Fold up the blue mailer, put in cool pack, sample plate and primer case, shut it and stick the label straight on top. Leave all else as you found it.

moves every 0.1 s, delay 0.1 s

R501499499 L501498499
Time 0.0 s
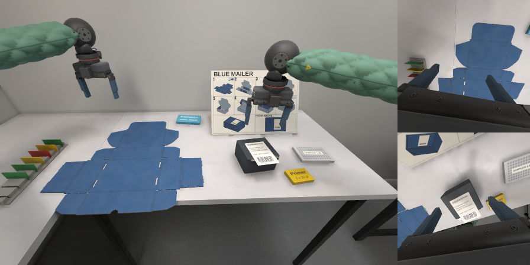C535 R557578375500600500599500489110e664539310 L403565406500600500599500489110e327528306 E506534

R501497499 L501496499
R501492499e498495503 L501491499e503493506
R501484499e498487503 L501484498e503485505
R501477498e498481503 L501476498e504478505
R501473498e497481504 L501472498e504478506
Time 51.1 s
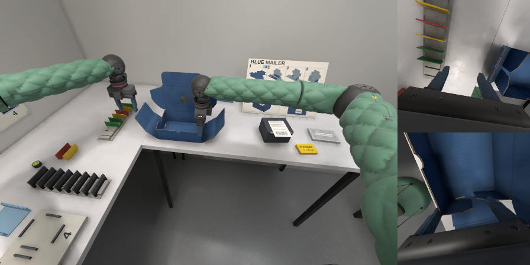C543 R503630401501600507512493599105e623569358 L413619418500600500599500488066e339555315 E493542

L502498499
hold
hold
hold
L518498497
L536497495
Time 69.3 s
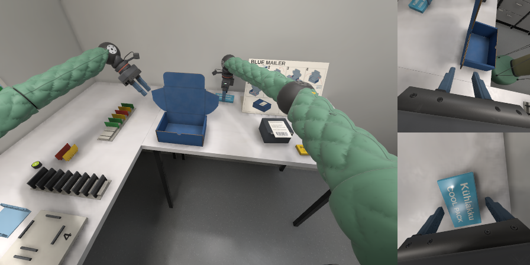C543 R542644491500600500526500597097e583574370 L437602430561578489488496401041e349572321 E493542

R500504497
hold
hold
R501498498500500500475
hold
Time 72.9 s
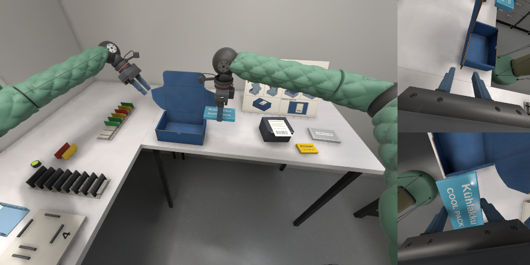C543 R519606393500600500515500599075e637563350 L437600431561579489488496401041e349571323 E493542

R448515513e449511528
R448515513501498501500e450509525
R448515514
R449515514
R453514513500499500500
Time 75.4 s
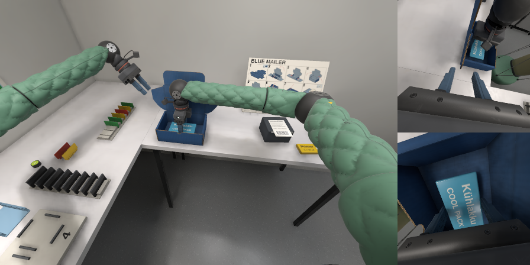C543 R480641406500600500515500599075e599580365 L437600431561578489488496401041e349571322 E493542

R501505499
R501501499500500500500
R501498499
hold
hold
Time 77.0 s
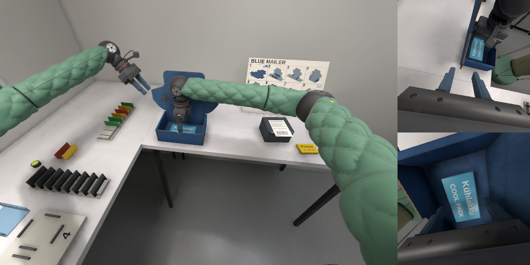C543 R480630406500600500515500599090e600576366 L437600431561578489488496401041e349571322 E493542

R512453487e510480500
R523458476e521484495
R532461470
R535463470500501500500
R541468474
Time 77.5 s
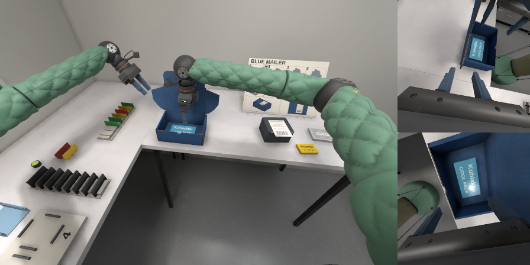C543 R491609396500600501515499599108e613566363 L437600431561578489488496401041e349571322 E493542

R547476478
R552487486
R556495493e546497474
R558503499499501500500
R557506502
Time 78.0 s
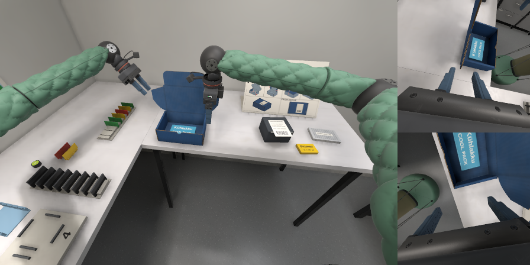C543 R514603390500600501516499599108e631563354 L437600431561578489488496401041e349571323 E493542

R558508503
R556508503
R556508503
R555507504e532500469
R556507504e532498467
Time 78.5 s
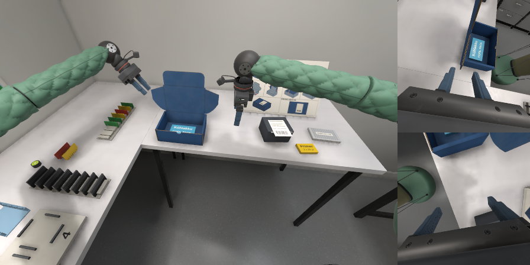C543 R543608392500600500516500599108e653564336 L437600431561579489488496401041e349571323 E493542

R554507503e527500469
R555508503500501499500e524500470
R555508503
R555507503
R555507503
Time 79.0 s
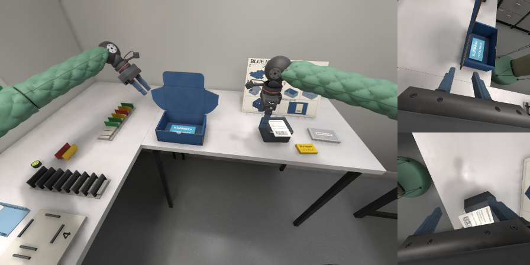C543 R572613394500600500517500599108e669563317 L437600431561579489488496401041e349572323 E493542

R555507503
R554507503
R556507504500501500500
R554507503
R555507503e511495478
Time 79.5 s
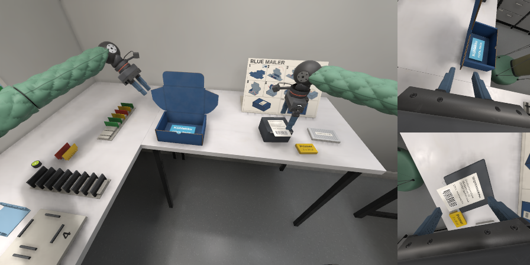C543 R600617397500600500518500598108e680562300 L437600431561579489488496401041e348572323 E493542

R555507503
R554506504
R555507503
R554508503
R555507503501501499500
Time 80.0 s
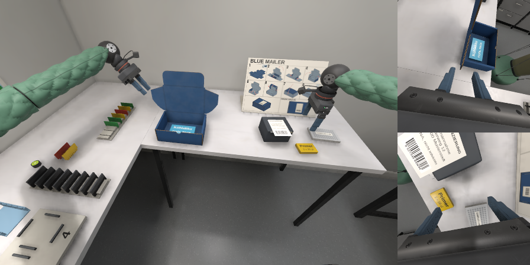C543 R632622399499600500518500598108e686558285 L436600431561579489488496401041e348572323 E493542

R556507503
R553508503
R544519503
R532529501
R516523500
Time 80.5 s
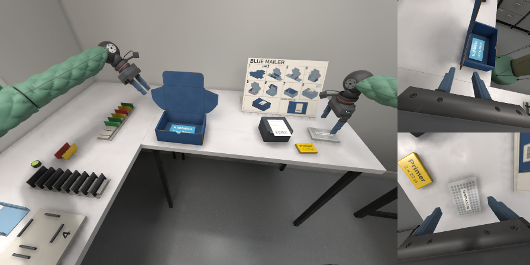C543 R655629401500600500519500598108e688558279 L436600432561579489488496401041e348572323 E493542

hold
R499498499
hold
hold
hold
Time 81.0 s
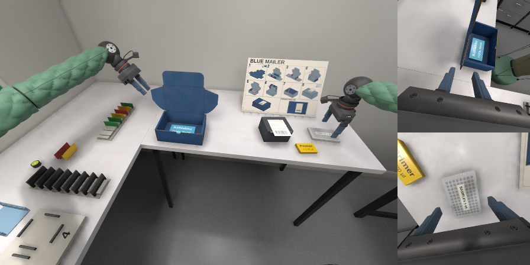C543 R658634401500600501519499598108e688559279 L436600431561579489488496401041e348572323 E493542

R498498500
R497498500
hold
hold
hold
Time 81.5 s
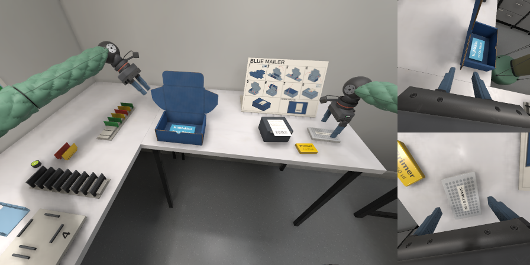C543 R657634401500600500519499598108e688559279 L436600431561579489488496401041e348572323 E493542

R499510500
R498521501
R498523500e495506515
R499516500e496503512
R499509500
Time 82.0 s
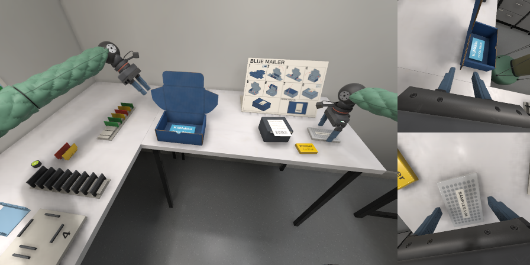C543 R657642402500600500519500598108e687561280 L436600432561579489488496401041e348572323 E493542

R499508499
hold
R499500500
hold
R499498499500500500475
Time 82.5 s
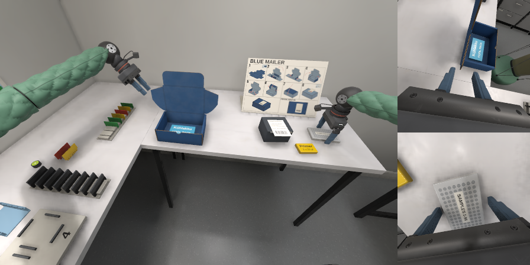C543 R657645402500600500519499598108e687561282 L436600431561579489488496401041e348572323 E493542

hold
hold
hold
hold
R499498499500500500495
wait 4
R494476498
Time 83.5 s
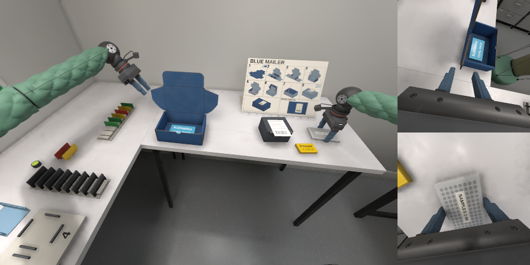C543 R657645402500600500519500598085e687561282 L436600431561579489488496401041e348572323 E493542

R486455497
R472451494
R459460491
R451469490
R448473490
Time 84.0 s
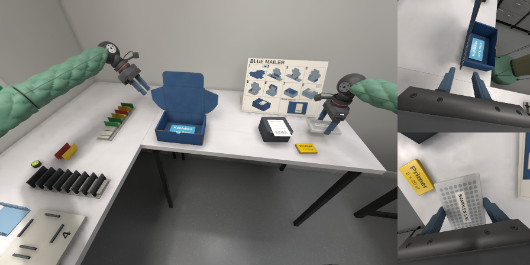C543 R644627400500600501519499598085e687558281 L436600432561579489488496401041e348572323 E493542

R448477490
R447476490
R447476490500499501500e491499525
R446475489
R446475489
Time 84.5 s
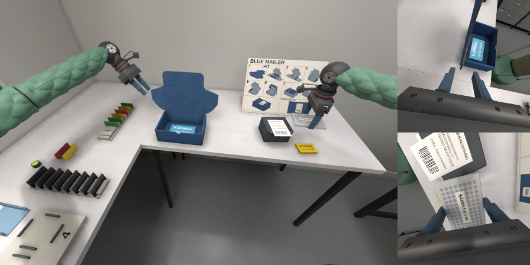C543 R617615395500600501518499598085e685558288 L436600431561579489488496401041e348572323 E493542

R447476489
R447475490
R448476490
R446476489499499500500
R446476490e480498539
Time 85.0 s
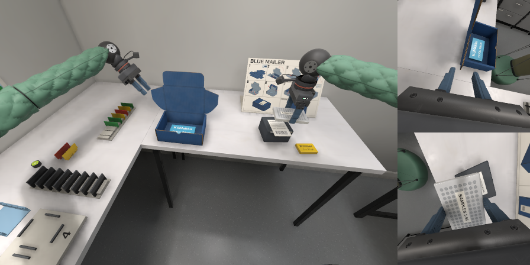C543 R590603390500600501518499598085e679558302 L436600431561579489488496401041e349572323 E493542

R447477490
R445478491
R443485495
R443493499500499500500
R443501503
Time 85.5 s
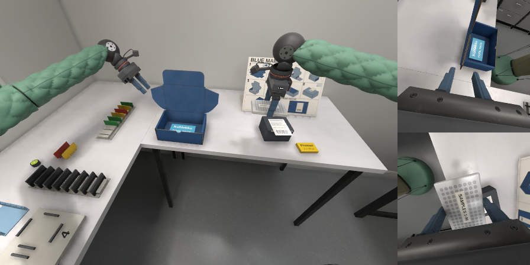C543 R562593387500600500517500598085e666556322 L437599431561579489488496401041e349571323 E493542

R443506507
R445512510e459509543
R444515511e456510542
R444517511e455509540
R446518512
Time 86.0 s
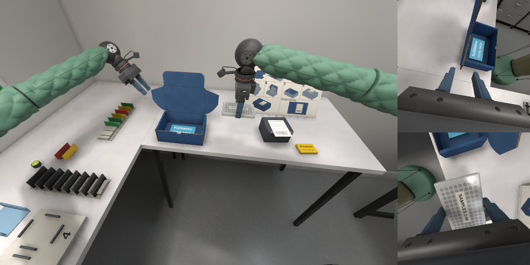C543 R534601391500600500517500599085e646562343 L437601431561579489488496401041e349572323 E493542

R446517513501499500500
R447516512
R447517511
R446517512e449512528
R448516512e449510525
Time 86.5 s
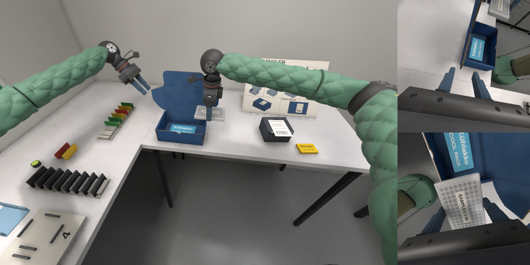C543 R509609397501600500516500599085e627566356 L437600431561579489488496401041e349571323 E493542

R448515512e447512523
R448516512e448513520
R450516511501499501500e448510518
R469509507e468507510
R489502502
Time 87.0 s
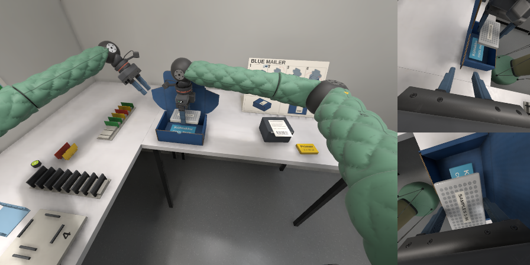C543 R480619404500600500515500599085e600570367 L437600431561578489488496401041e350571322 E493542

hold
hold
hold
hold
R501499499
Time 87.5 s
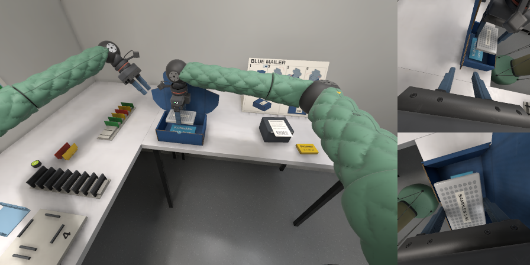C543 R479619404500600501515499599085e600570367 L437600431561579489488496401041e349571322 E493542

R503499499
hold
hold
hold
hold
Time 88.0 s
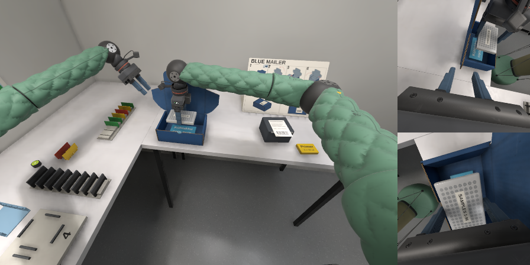C543 R480619404500600501515499599085e600570367 L437600431561578489488496401041e349571322 E493542

R501521503
R502541506
R502546505
R501532502
R501523499500500500500
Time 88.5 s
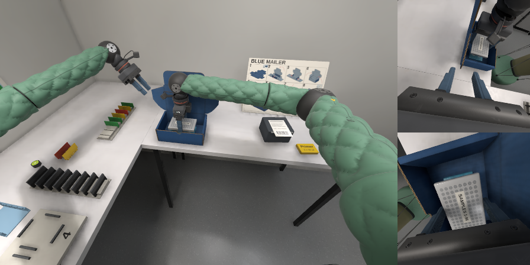C543 R480635406500600500515500599085e600579366 L437600431561578489488496401041e349571322 E493542

R501514499500500500515
R501507499e495503501
Re496501501
hold
hold
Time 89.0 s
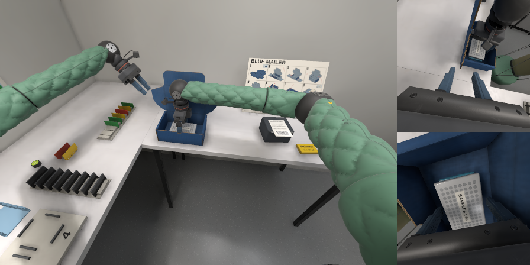C543 R480640406500600500515500599100e600580366 L437600431561578489488496401041e349571322 E493542

hold
hold
hold
R501497499
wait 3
R501482499
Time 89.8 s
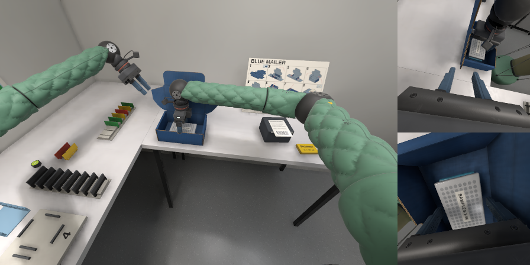C543 R480639406500600500515500599100e600580366 L437600431561578489488496401041e349571322 E493542

R501466498
R501456499
R504459497500500500477
R519465490e513486498
R536473481500499500500e531487491
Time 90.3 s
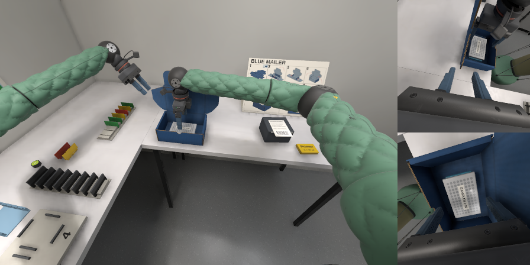C543 R480625406500600501515499599100e601573367 L437600431561578489488496401041e349571322 E493542

R547476477
R548476476500498500500
R548476476
R546476476499498500500
R546477476
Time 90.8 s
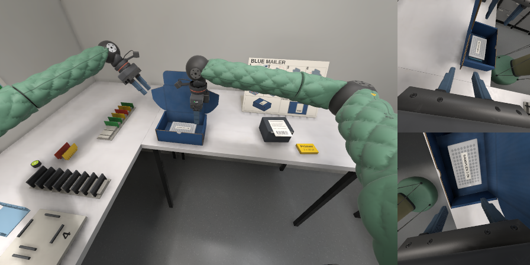C543 R503611394500600501513499599077e626566356 L437600431561579489488496401041e349571322 E493542

R546477477499499500500e540491476
R548476476500499500500e539487474
R546476476500498500500
R547476476
R547478477499498499500
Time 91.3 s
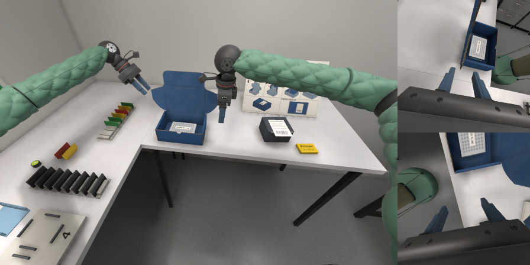C543 R527599383499600501510499600077e648560341 L437600431561579489488496401041e349571323 E493542

R549483479
R550488482
R553497487500499500500
R554505491500498500500e534499457
R553513496500498500500
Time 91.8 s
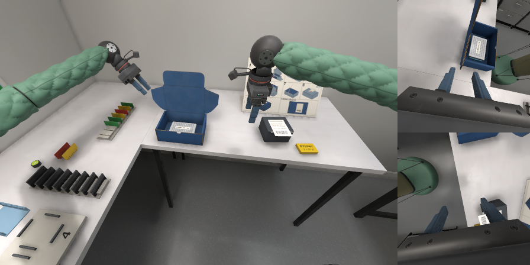C543 R553594374500600501507499600077e669557319 L437600431561579489488496401041e349571323 E493542

R551517500
R550522502500499500500
R550522502500498499500
R550522502500498499500
R550522502
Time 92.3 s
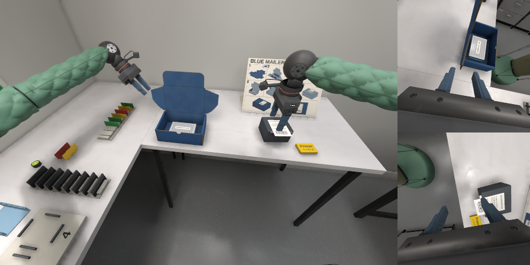C543 R577603375499600500505500600077e679559301 L437600431561579489488496401041e349572323 E493542

R550522502500499500500
R551522502500499500500
R550522502500498500500
R550521502
R550521502501499499500
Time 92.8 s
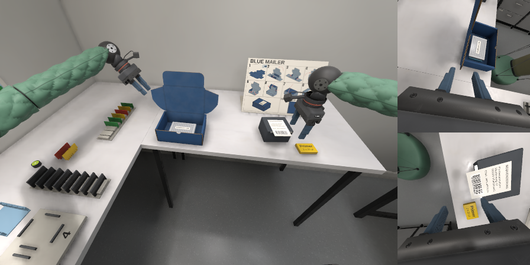C543 R606617377499600500502500600077e688557279 L436600432561579489488496401041e348572323 E493542

R548523502501499499500
R538531501
R527537500500499500500
R514525500
R504509500
